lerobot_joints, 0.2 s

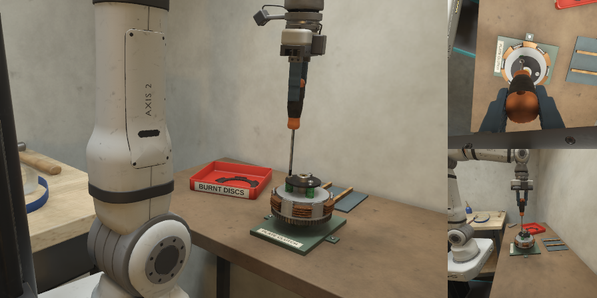R joints -7 -4 100 1 85 -108, 436 52 293, -1 2 -100, 91 42 0, 31. Torso joints 392. Camera -158 -445 384, 61 75 -26, 78 -63 2
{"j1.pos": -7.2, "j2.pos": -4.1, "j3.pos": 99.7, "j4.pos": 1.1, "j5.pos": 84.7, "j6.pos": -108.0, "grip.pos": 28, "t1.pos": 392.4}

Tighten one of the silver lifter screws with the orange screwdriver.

{"j1.pos": -6.9, "j2.pos": -4.2, "j3.pos": 100.4, "j4.pos": 1.7, "j5.pos": 84.0, "j6.pos": -96.4, "grip.pos": 0, "t1.pos": 391.8}
